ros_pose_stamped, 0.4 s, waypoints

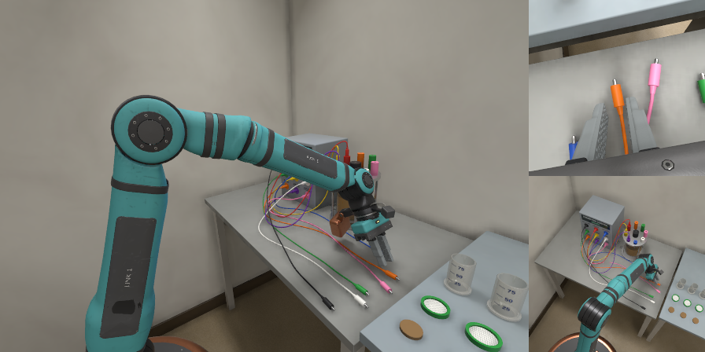R 773 16 796, 17 -46 -87, -94 -35 0, 22. Base. Camera 345 -469 1251, 19 93 -31, 97 -22 -7
pose: {position: {x: 0.7728, y: 0.0157, z: 0.7963}, orientation: {x: 0.795, y: -0.550, z: 0.211, w: 0.146}}
gripper: {position: 0.0218}
base: {forward: 0.0000, left: 0.0000, turn_left: 0.000}

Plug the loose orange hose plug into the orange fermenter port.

pose: {position: {x: 0.7780, y: 0.0024, z: 0.7717}, orientation: {x: 0.793, y: -0.552, z: 0.211, w: 0.147}}
base: {forward: 0.0001, left: 0.0000, turn_left: 0.000}
